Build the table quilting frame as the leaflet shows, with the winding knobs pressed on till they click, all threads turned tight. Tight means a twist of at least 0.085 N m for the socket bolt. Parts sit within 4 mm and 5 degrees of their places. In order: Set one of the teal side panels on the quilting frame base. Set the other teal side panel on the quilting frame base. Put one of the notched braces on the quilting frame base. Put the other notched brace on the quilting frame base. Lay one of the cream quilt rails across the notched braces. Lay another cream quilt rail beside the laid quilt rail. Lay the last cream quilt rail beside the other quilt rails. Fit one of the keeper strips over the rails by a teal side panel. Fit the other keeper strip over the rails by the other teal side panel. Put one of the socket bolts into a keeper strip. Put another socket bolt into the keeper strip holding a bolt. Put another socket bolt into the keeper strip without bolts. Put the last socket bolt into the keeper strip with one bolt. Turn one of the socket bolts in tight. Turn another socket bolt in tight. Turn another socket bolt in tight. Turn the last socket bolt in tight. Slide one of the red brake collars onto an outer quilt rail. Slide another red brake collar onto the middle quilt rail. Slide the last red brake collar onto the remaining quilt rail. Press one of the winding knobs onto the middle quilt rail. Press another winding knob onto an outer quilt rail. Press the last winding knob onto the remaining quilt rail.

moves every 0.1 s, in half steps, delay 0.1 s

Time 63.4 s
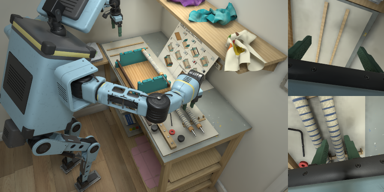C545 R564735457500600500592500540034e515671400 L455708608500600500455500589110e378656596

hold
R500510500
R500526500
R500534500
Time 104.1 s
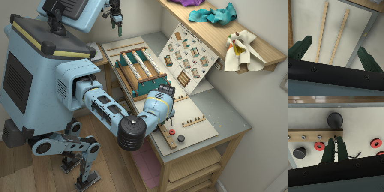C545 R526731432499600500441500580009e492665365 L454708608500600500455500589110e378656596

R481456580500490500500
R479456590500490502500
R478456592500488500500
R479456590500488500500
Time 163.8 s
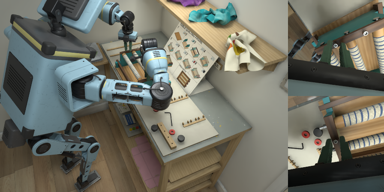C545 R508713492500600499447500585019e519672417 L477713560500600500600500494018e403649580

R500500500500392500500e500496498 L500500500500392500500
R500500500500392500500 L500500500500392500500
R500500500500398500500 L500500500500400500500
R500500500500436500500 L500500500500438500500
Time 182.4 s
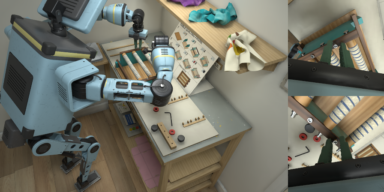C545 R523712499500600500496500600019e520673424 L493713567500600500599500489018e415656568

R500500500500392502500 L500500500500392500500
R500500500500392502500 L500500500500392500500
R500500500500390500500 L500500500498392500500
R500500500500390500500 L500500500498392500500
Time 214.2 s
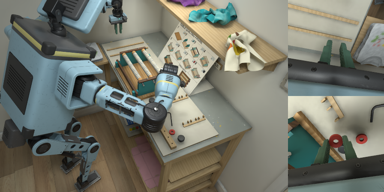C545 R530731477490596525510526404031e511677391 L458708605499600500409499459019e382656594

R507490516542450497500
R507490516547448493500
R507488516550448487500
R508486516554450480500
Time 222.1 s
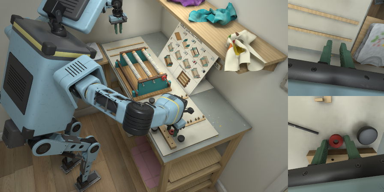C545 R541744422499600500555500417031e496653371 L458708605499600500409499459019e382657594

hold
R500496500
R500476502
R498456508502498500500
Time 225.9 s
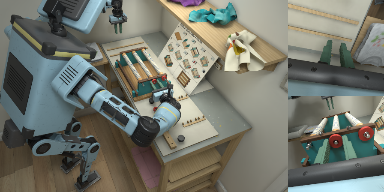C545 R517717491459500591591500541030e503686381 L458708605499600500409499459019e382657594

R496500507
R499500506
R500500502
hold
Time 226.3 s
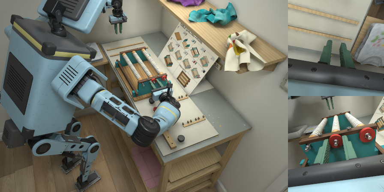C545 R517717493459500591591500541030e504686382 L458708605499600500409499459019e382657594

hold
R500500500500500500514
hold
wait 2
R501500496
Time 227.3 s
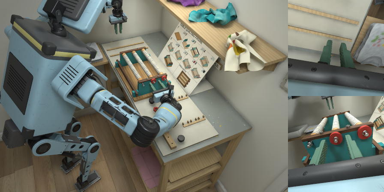C545 R519718487459503591591500541044e502682378 L458708605499600500409499459019e382657594

R503524468455500481500
R501528471444498477500
R501528471440498474500
R501530469440500474500
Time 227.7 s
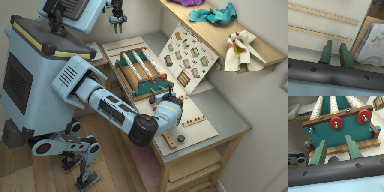C545 R520723480462540583591501541044e500673374 L458708605499600500409499459019e382657594

R501530467442500474500
R502528466440500474500
R505526462439500471500
R505526460437500471500
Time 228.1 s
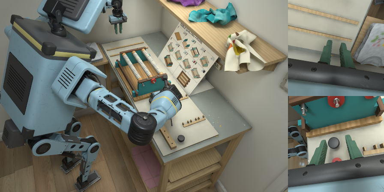C545 R520729472474579556591501541044e501671374 L458708605499600500409499459019e382657594

R505526460437500471500
R507522461437502473500e529528542
R506516466446502477500e528528546
R504510476461500483500
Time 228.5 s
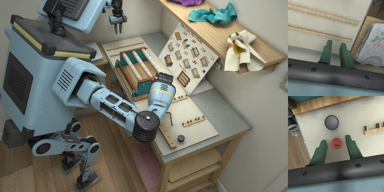C545 R521734464493599514592500540044e506677382 L458708605499600500409499459019e382656594

R500508484476498490500
hold
R499502498496500499500
R498502500
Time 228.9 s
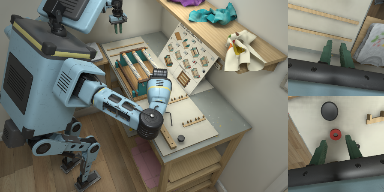C545 R522735461500600500592500540044e507679386 L458708605499600500409499459019e382657594

hold
R500512502
R500530500
R498542500
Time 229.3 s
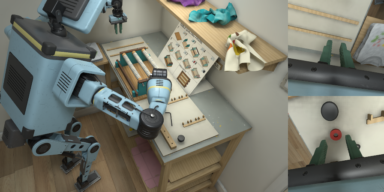C545 R521737461500600499592501540044e508680386 L458708605499600500409499459019e382657594

R500540500502500500500
R500528500
hold
R500502500
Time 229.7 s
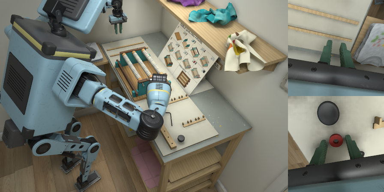C545 R521745461500600499592501540044e507682386 L458708605499600500409499459019e382657594

hold
R500500500500500500460
R500500500500500500460
R500500500500500500461
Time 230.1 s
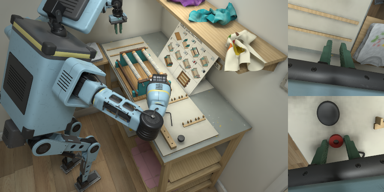C545 R521745461500600499592500540031e507682386 L458708605499600500409499459019e382657594

hold
hold
R498484500
R496458501
R492454508513500507500
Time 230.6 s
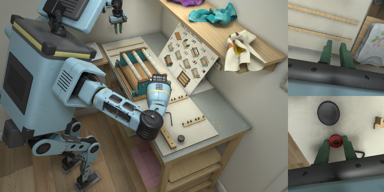C545 R521742461500600500592500540030e507681386 L458708605499600500409499459019e382657594

R486466515535500516500
R478476522556500525500
R473474527565500530500
R475470527565500530500
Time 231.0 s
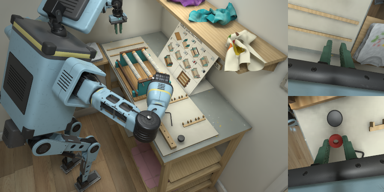C545 R517735465486595529592501540030e501671375 L458708605499600500409499459019e382657594

R478470526561500527500
R480474522560500526500
R481474518556502523500
R484472517554502523500
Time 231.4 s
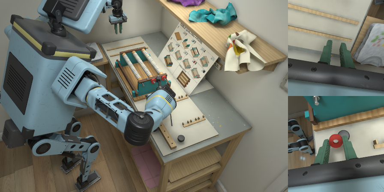C545 R512728470469568566591501541030e496664369 L458708605499600500409499459019e382657594

R482472516554500525500
R482470516556500525500
R482470516556500523500
R484472515552500523500
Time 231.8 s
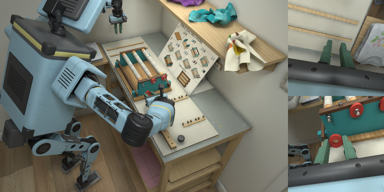C545 R508722473460530587591501541030e496667369 L458708605499600500409499459019e382657594

R486474515545502519500
R484482525528502513500
R484492533511500505500
R489496522
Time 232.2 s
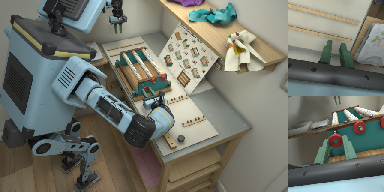C545 R505717478460500591591500540030e499673372 L458708605499600500409499459019e382657594

R496498507502500500500
hold
hold
hold
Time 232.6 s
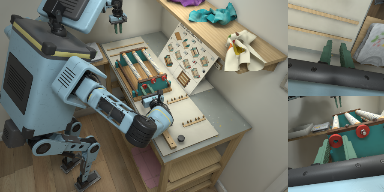C545 R504717480459499591591500541030e499673373 L458708605499600500409499459019e382657594

R499500504
R496500507
R496500509
R496500507
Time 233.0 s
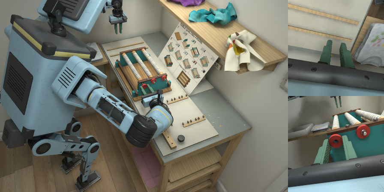C545 R503717481459499591591500541030e499674373 L458708605499600500409499459019e382657594

R496500507
R496500509
R496500509
R496500509
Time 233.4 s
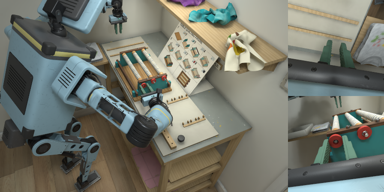C545 R503717483459499591591500541030e500675374 L458708605499600500409499459019e382657594

R496500509
R496500509
R496500507
R498500508
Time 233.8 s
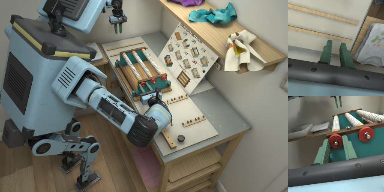C545 R502717485459499591591500541030e500676375 L458708605499600500409499459019e382657594

R499500506
hold
hold
R500500500500500500518
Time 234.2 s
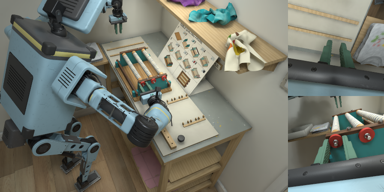C545 R501717486459499591591500541030e501676375 L458708605499600500409499459019e382657594

hold
hold
hold
R501500496
R509500478
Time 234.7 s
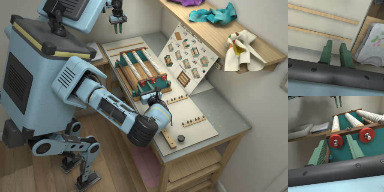C545 R501717486459499591591500541048e500676375 L458708605499600500409499459019e382657594

R518500459498500501500
R519498463493502504500
R513498478487502511500
R508498492484504517500
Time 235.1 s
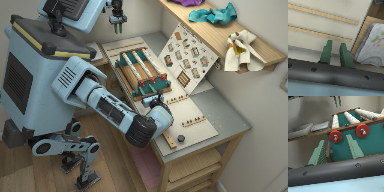C545 R505717479460502592592504540048e498672372 L458708605499600500409499459019e382657594

R507500497478504522500
R504502499474504523500
R504500499474506525500
R504500499473508527500
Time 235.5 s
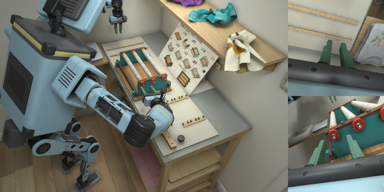C545 R506717478462511592590526534048e497669370 L458708605499600500409499459019e382657594

R504500499469508528500
R506500499461508534500
R506498499457508541500
R507498497455510543500
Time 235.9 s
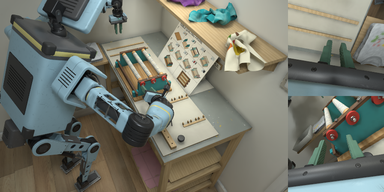C545 R507717478463526589582554519048e496666369 L458708605499600500409499459019e382657594

R505498497455510541500
R504498499463512534500e502506500 Le500500498
R504500499468512530500
R504500499474512523500
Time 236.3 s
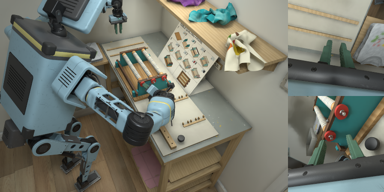C545 R508717478460541582564576493048e496666369 L458708605499600500409499459019e382657594

R504500499477510517500
R502502500480510516500
R504502501482512514500
R504502499480516514500
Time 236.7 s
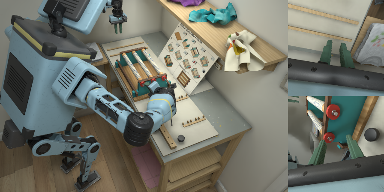C545 R509717478461549578552582474048e497666370 L458708605499600500409499459019e382657594

R504502499475518517500
R506502499467524525500
R508504500458532531500
R508504500453534532500
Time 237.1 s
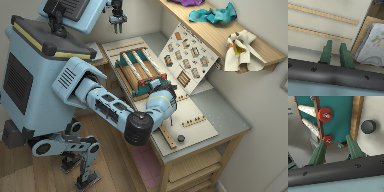C545 R510717477464560572533580450048e498667371 L458708605499600500409499459019e382657594

R506504499455534533500
R506502499463530526500
R504502499473522518500e511510513
R504506499478520513500
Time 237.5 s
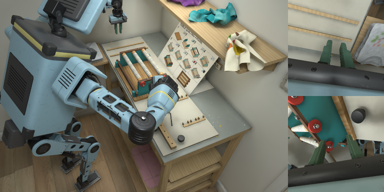C545 R512718477466573560502564423048e501671374 L458708605499600500409499459019e382656594

R504512499481522510500
R504524499474530512500
R509530498466540515500
R511538496461548518500e516514520
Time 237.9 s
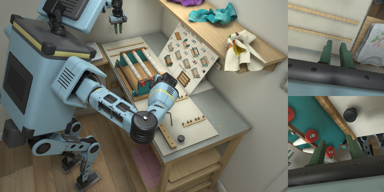C545 R513722477470580552480548415048e502673377 L458708605499600500409499459019e382656594

R514542495457554519500
R513542497455556516500
R509542496457552517500
R507530496468542513500
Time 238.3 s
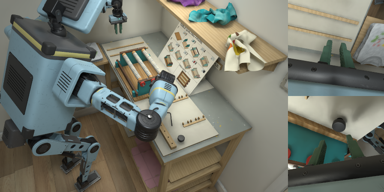C545 R515731476476591535442515420048e507678384 L458708605499600500409499459019e382656594

R505520497477530509500
R502512499486516505500
hold
hold
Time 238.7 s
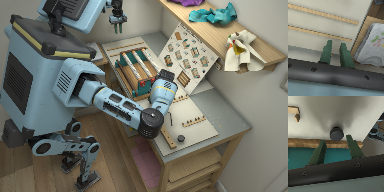C545 R517735475476594525427500432048e508680387 L458708605499600500409499459019e382656594

hold
R494512501500498500500
R491524502498498500500
R491528504
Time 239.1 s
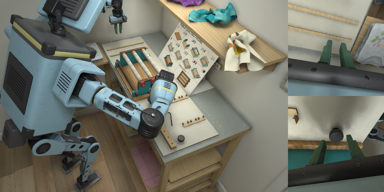C545 R516738475476594524428500431048e508681388 L458708605499600500409499459019e382656594

R493524504
R498514501
hold
R500500500
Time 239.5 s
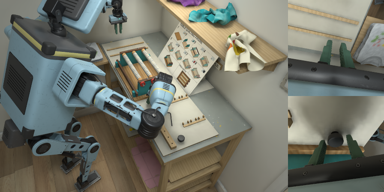C545 R515741476476594524428500431048e508683388 L458708605499600500409499459019e382656594

hold
R500500500500500500460 L500500500500500500540
R500500500500500502460 L500500500500500500540
R500500500500500502460 L500500500500500500540
R500500500500500500465 L500500500500500500540
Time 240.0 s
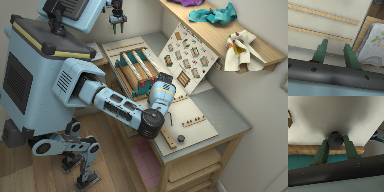C545 R515741476476594524428499431034e508683389 L458708605499600500409499459053e382656594

L500500500500500500540
L500500500500500500540
L500500500500500500528
hold
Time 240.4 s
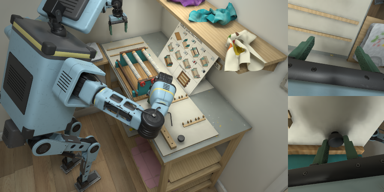C545 R515741476476594524428499431034e508683388 L458708605499600500409499459110e382656594

hold
hold
R500496500 L501500496
R500474500 L512502482
R500446500 L525502463
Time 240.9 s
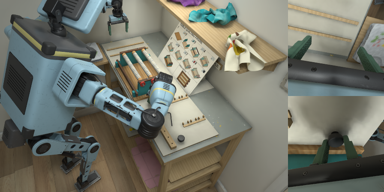C545 R515739476476594524428499431034e509682388 L459708603499600500409499459110e383656594

R500420500 L540504444
R500408500502498500500 L549506429
R502422500507488496500 L553506424
R504448501514478493500 L553506422
